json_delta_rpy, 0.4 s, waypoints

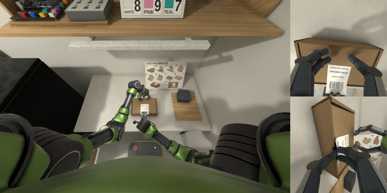R 391 8 104, 82 0 -58, 58 2 82, 0, tips 0 -9 147, 12 5 142, -12 4 142. L 544 10 106, 2 0 -100, 1 -100 0, 46, tips 0 33 147, 12 -33 148, -12 -26 147. Base. Head 0 60. Camera 100 0 924, 50 0 -87, 0 -100 0

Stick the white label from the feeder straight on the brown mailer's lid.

{"right": {"position": {"x": 23.8, "y": 1.3, "z": 2.1}, "rotation": {"roll": -0.1, "pitch": -0.1, "yaw": 0.0}, "thumb": {"thumb_x": 0.0, "thumb_y": 2.7, "thumb_z": -1.5}, "index": {"index_x": 0.0, "index_y": -3.5, "index_z": -0.5}, "middle": {"middle_x": 0.0, "middle_y": -3.7, "middle_z": -0.5}}, "left": {"position": {"x": -1.0, "y": -0.3, "z": 17.0}, "grip": 0.30, "thumb": {"thumb_x": 0.0, "thumb_y": -5.2, "thumb_z": -1.1}, "index": {"index_x": 0.0, "index_y": 6.7, "index_z": -1.0}, "middle": {"middle_x": 0.0, "middle_y": 0.0, "middle_z": -1.0}}, "base": {"forward": 0.0, "left": -0.1, "turn_left": 0.0}}
